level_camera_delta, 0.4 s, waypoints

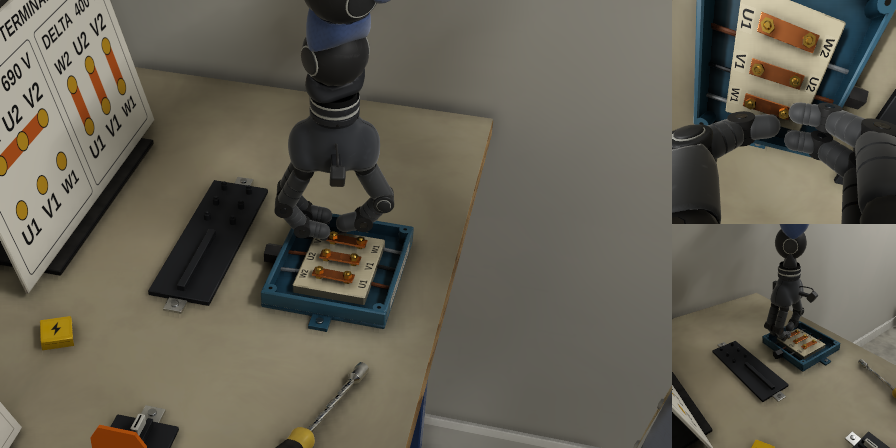R 12 882 1154, 1 100 5, -100 1 1, 6, tips 0 -15 159, 15 14 160, -15 12 159. Base. Camera 1718, 1 60 80, 100 -2 0

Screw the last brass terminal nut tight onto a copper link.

R494500498500410500501t500501500i500501500m500502501 B500500500
